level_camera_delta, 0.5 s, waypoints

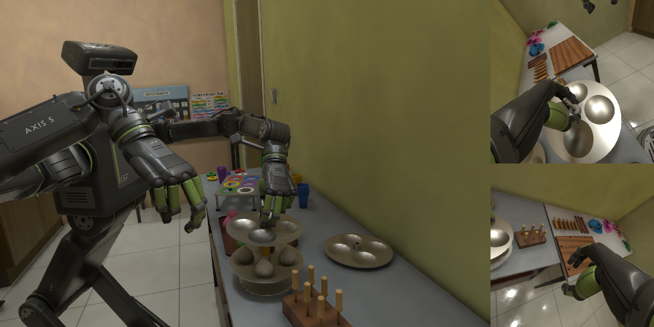R -122 208 462, 0 100 0, 84 0 -55, 42, tips 15 18 124, 24 76 125, 7 75 125, -10 40 66, -22 39 59. L 26 316 670, -24 97 -5, -18 1 98, 16, tips 15 -32 125, 24 -63 125, 6 -62 124, -10 -43 56, -22 -42 51. Base. Camera 479, -2 25 97, 100 7 0

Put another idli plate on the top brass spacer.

R499500500500500500499t500500500i500500500m500501500r500500500l500500500 L499524501500500502485t501494499i499505498m500501499r500501502l501501501 B500500500
